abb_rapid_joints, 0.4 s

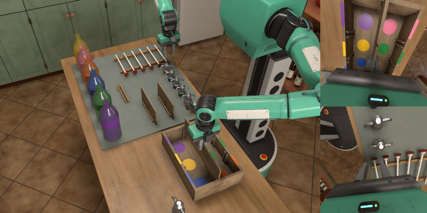R joints 98 55 -117 135 -102 73 -7, 392 -222 97, 0 -1 -100, 100 -3 0, 37. L joints 100 65 -114 105 -90 74 -52, 549 395 112, 0 0 -100, -100 3 0, 5. Torso joints 696. Base. Camera 979 984 1055, -28 -64 -71, -91 42 -2
T_ROB_R: MoveAbsJ [98.1,54.6,-116.9,135.2,-101.9,72.8,-7.1], vmax, fine, tool0;
T_ROB_R: g_MoveTo 36.7;
T_ROB_L: MoveAbsJ [99.9,64.9,-113.8,104.8,-89.7,74.4,-52.5], vmax, fine, tool0;
T_ROB_L: g_MoveTo 5.3;
Set_torso [695.7];
Set_base [0.0,0.0,0.0];

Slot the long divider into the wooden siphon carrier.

T_ROB_R: MoveAbsJ [97.6,54.5,-117.2,135.1,-102.5,72.5,-6.9], vmax, fine, tool0;
T_ROB_L: MoveAbsJ [96.4,63.8,-115.2,103.5,-91.9,70.0,-52.0], vmax, fine, tool0;
T_ROB_L: g_MoveTo 0.0;
Set_torso [700.1];
Set_base [0.1,0.0,0.0];
